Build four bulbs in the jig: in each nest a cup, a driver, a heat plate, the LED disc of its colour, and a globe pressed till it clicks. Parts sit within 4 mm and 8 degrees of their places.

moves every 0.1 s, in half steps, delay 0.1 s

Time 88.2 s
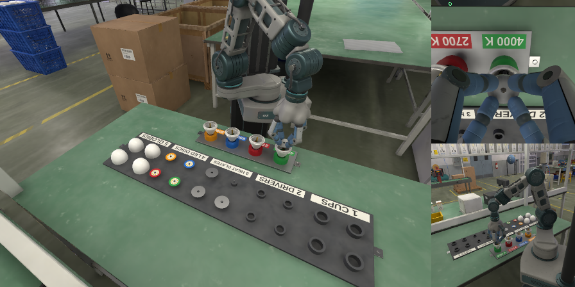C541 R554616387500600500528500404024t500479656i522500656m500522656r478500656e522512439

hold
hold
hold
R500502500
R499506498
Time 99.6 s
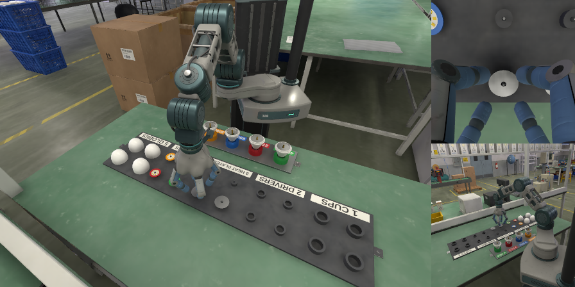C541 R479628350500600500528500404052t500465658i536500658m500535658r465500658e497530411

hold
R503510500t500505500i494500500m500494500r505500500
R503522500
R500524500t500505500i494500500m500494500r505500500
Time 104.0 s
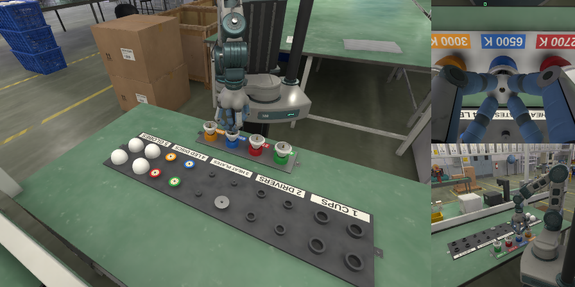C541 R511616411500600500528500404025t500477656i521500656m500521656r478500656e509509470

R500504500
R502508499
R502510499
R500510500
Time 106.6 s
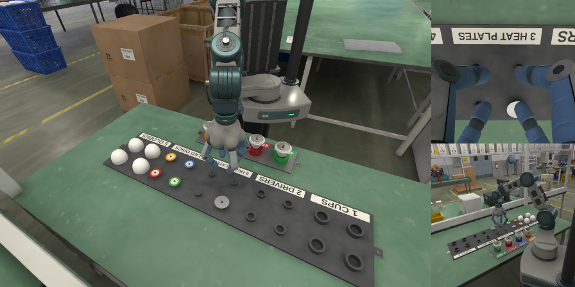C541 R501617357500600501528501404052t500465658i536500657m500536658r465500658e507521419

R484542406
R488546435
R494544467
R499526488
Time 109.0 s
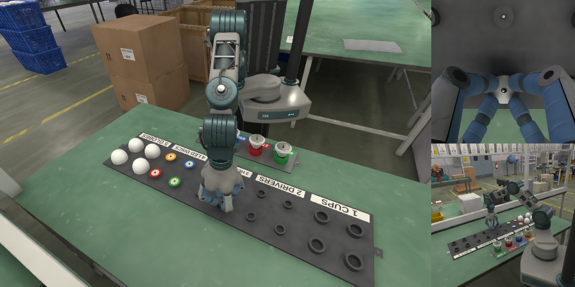C541 R498632340500600500528500404024t500480656i522500656m500523656r479500656e506533403

hold
R500500500
R500494500
R500486500
R501478502
R499470506
R498462514
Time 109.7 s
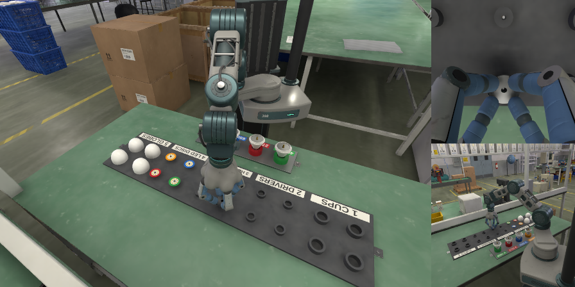C541 R498629340500600500528500404024t500480656i522500656m500523656r479500656e506531404

R495456541
R493456569
R491460593
R489466604
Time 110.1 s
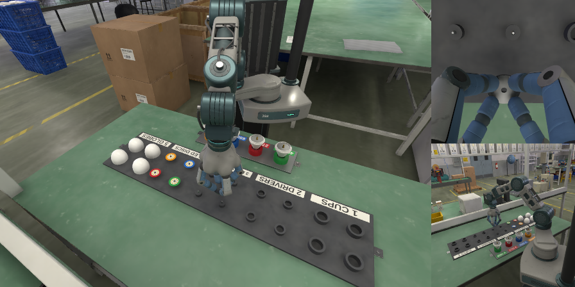C541 R497621348500600499528500404024t500480656i522500656m500523656r479500656e505525413

R488472610
R487476613
R487480613
R487482615
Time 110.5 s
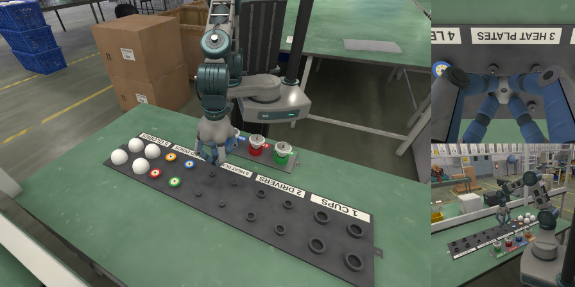C541 R494615371500600499528499404024t500480656i522500656m500523656r479500656e505515434

R487484615
R489486614
R487488613
R487492613
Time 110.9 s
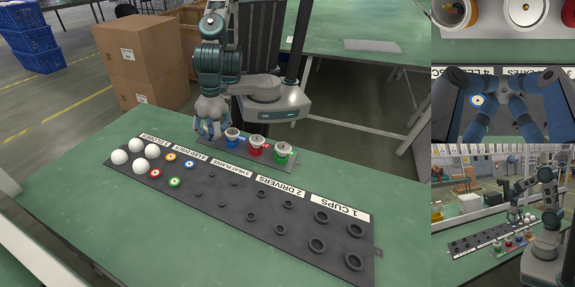C541 R492611395500600499528499404024t500480656i522500656m500523656r479500656e506510457

R488502610
R489512601
R491524570
R495530538
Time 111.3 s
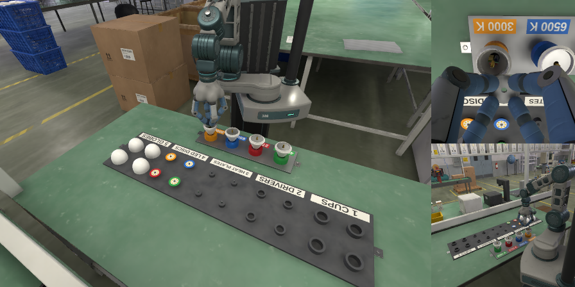C541 R489612418500600499528499404024t500480656i522500656m500523656r479500656e510509477

R499522513
R500508503
hold
hold
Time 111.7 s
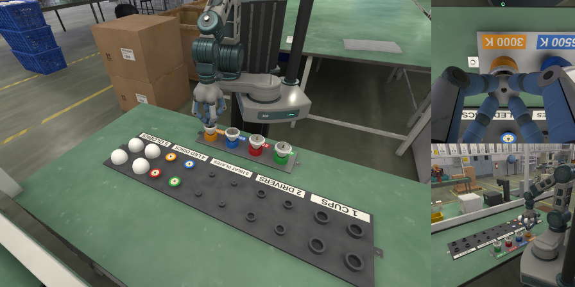C541 R489616423500600500528500404024t500480656i522500656m500523656r479500656e510509478

hold
R500504500
R500508500
R499510498
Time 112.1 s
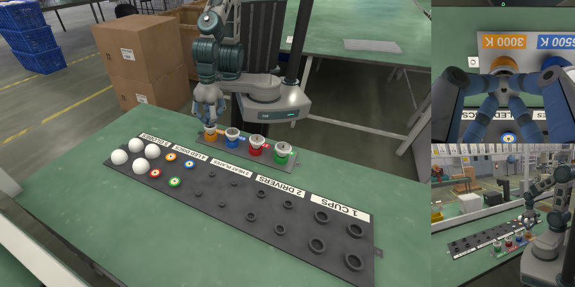C541 R489616423500600500528500404024t500480656i522500656m500523656r479500656e510509478

R500508500
R500508500
R500508500
R500506500
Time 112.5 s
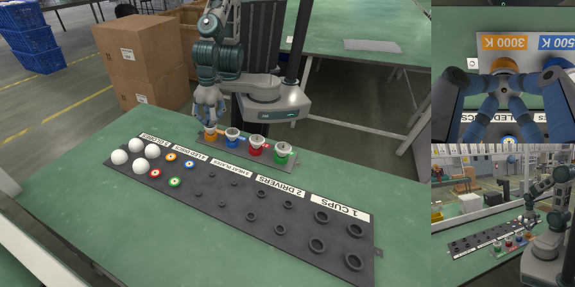C541 R488619423500600500528500404024t500480656i522500656m500523656r479500656e510509476

hold
hold
Rt500508497r511500495
R500498500t500503498i494500496m500493496r506500496
R500494500t500494501i503500500m500503500r496500500
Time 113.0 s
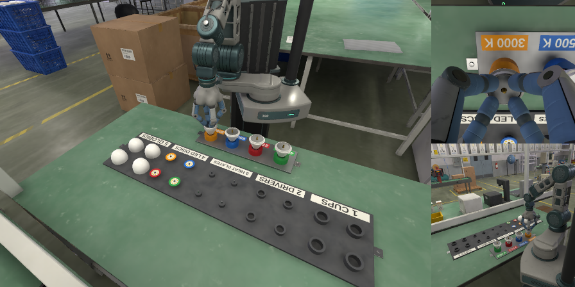C541 R488619423500600500528500404024t500480656i522500656m500523656r479500656e510509476

R499490498t500488501i510500501m500509501r489500501
R498480494t500488502i512500502m500511502r488500502
R495472486t500493501i508500502
R483472463r496500501
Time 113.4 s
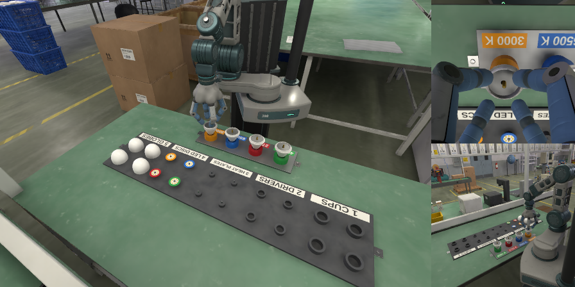C541 R488616422500600500528500404044t500468658i531500657m500531657r469500657e510509477

R469478436i501500500
R457490413
R453500403e460514410
R453508401e459522409
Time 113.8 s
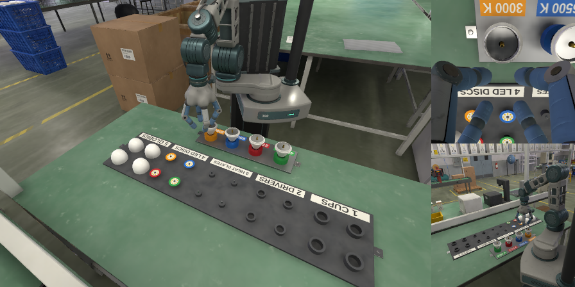C541 R480612405500600500528500404047t500467658i533500657m500533658r467500658e504510462

R453512403
R452516399
R452520399
R451522402
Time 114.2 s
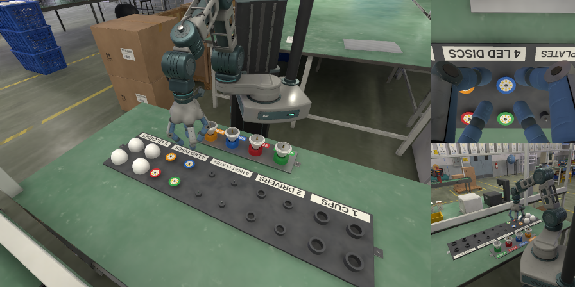C541 R471615387501600501528500404047t500467658i533500657m500533658r467500658e498515447

R454526405
R456536408
R462544419
R475548444
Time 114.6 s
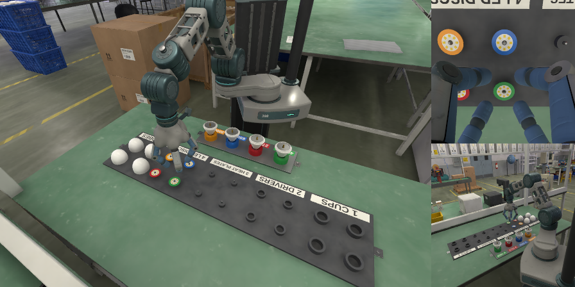C541 R461621367501600501528500404047t500467658i533500657m500533658r467500658e491523427

R487542472
R496526491
hold
hold
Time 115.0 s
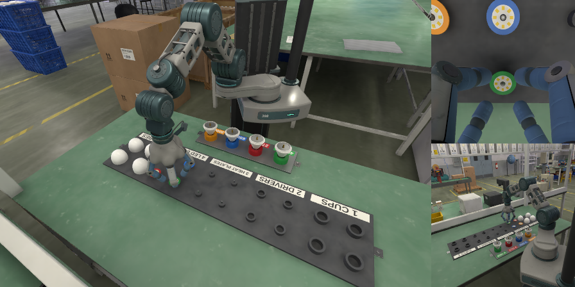C541 R459629361500600500528500404047t500467658i533500657m500533658r467500658e488530418

hold
hold
R500512500t500506500i495500500m500495500r505500500
R500522500
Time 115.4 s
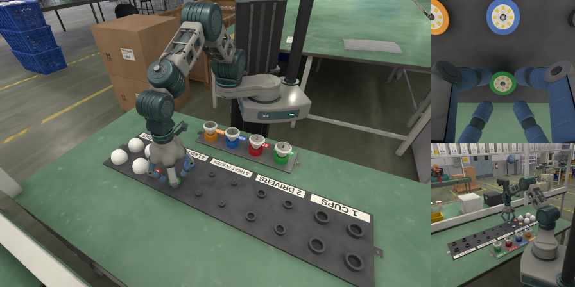C541 R459629361500600500528500404047t500467658i533500657m500533658r467500658e488529418

R498524501t500506500i495500500m500494500r505500500e494514499
R498518501t500506500i495500500m500494500r505500500
R501510502t500506500i495500500m500494500r505500500
R502504499t500506500i495500500m500494500r505500500
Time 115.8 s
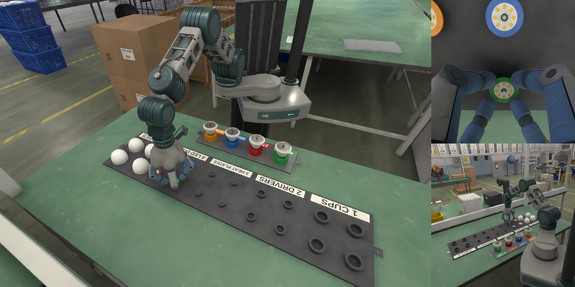C541 R458633362500600500528500404031t500476658i526500657m500526658r473500658e487532417

Rt500501500i495500500m500500499r506500500
Rt500504498i497500499m500495498r503500499
Rt500507496i493500496m500489495r507500496
Rt500507497m500490496
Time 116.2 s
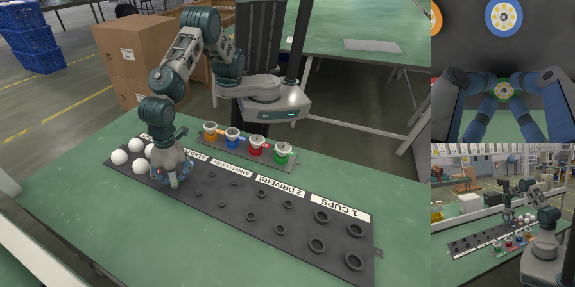C541 R458633361500600500528500404027t500478658i524500658m500524657r477500658e487532417

Rt500505498i493500497m500492497r507500497
Rt500504499i495500498m500493498r505500498
Rt500505498i494500498m500492497r506500498
Rt500506498i492500497m500491496r507500497
R500504500i491500496m500490495r509500496
Rt500507497i490500496m500488495
Rt500508496i489500495m500487494r511500495
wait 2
R500500500
R500494500
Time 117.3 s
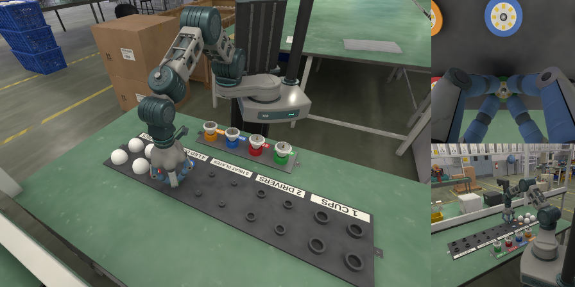C541 R458633361500600500528500404020t500482656i520500656m500520656r481500656e487532417

R500486500
R500476500
R504470502
R512468503
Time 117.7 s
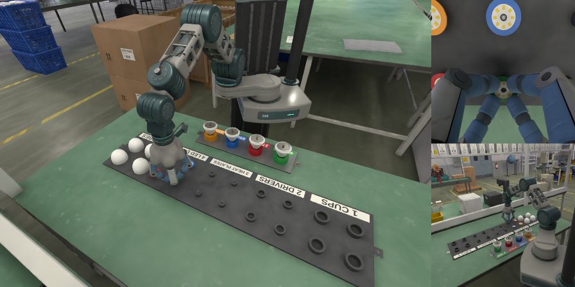C541 R458629361500600500528500404020t500482656i520500656m500520656r481500656e487531418

R536464509
R559460514
R580462522
R592470525
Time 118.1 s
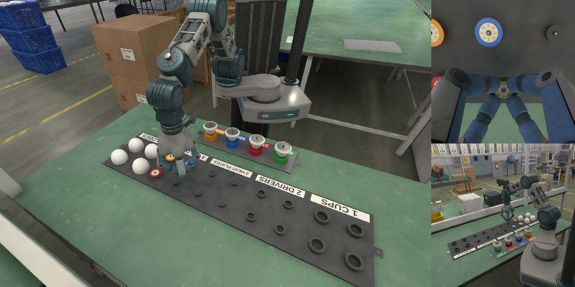C541 R470621364500600499528500404020t500482656i520500656m500520656r481500656e494523425

R598476526
R602478525
R603482527
R601484528
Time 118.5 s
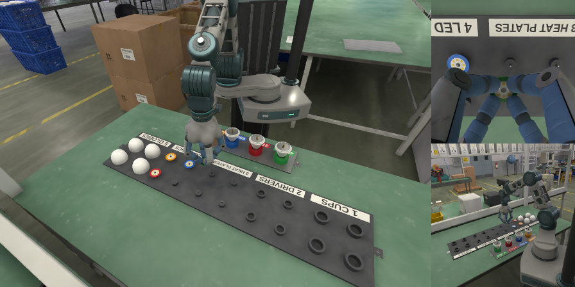C541 R489616369499600499528500404020t500482656i520500656m500520656r481500656e502517431

R602484525e532486534
R602484525
R601486528
R603488527
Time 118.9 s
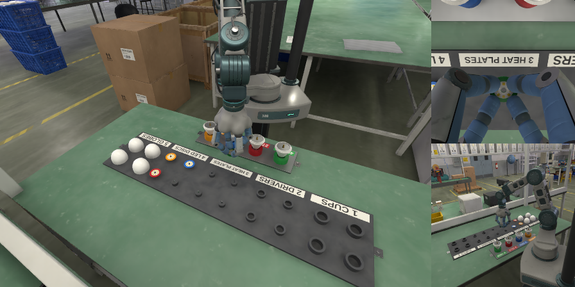C541 R510613375499600499528500404020t500482656i520500656m500520656r481500656e509514438

R602490525
R602492525
R603496527
R601498528
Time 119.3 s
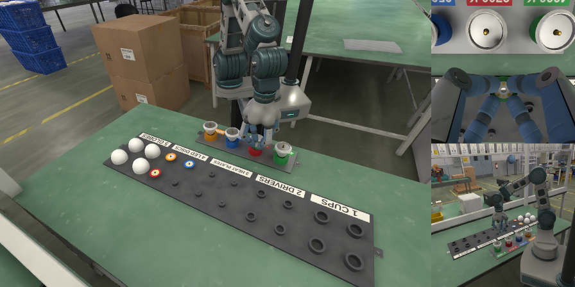C541 R535611382499600500528500404020t500482656i520500656m500520656r481500656e516511442

R596506524
R587514521
R561524516
R531528509
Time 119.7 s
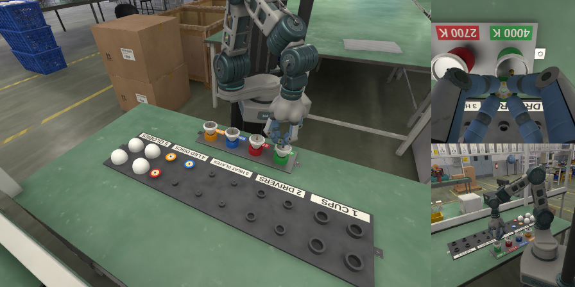C541 R553614386499600500528500404020t500482656i520500656m500520656r481500656e520511439

R510520503
hold
hold
R500500500
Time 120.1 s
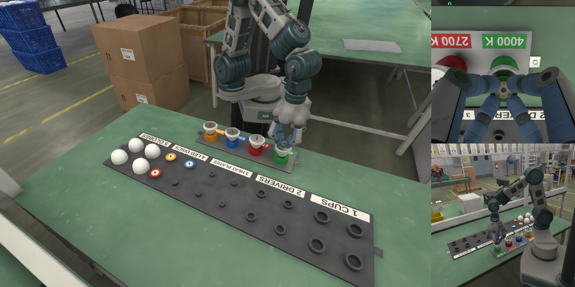C541 R554616387500600500528500404020t500482656i520500656m500520656r481500656e522511437

hold
R500504500
R500508500
R500508500
R500508500
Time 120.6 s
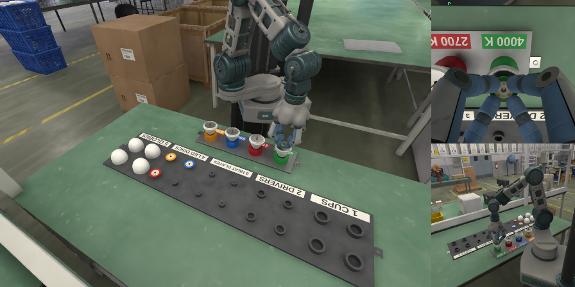C541 R554617387500600500528500404020t500482656i520500656m500520656r481500656e522511437

R500508500
R500508500e504508502
hold
hold
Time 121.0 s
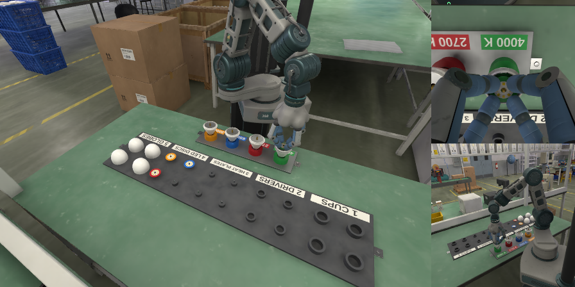C541 R554619386500600500528500404020t500482656i520500656m500520656r481500656e523512436

hold
hold
Rm500488494
R500498500t500502498i495500497m500494496r505500497
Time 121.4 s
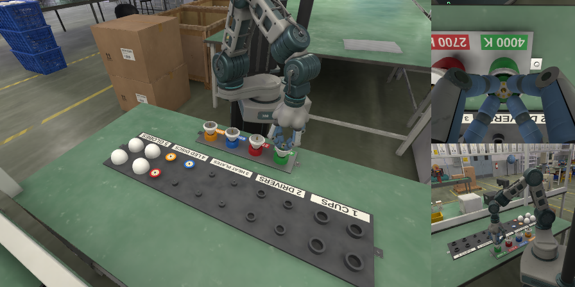C541 R554619387500600500528500404020t500482656i520500656m500520656r481500656e523513437

R500496500t500493500i505500500m500505500r494500500
R498492501t500486501i513500501m500512501r487500501
R494482499t500486502i514500502m500514502r486500502
R483472497t500492501m500509502
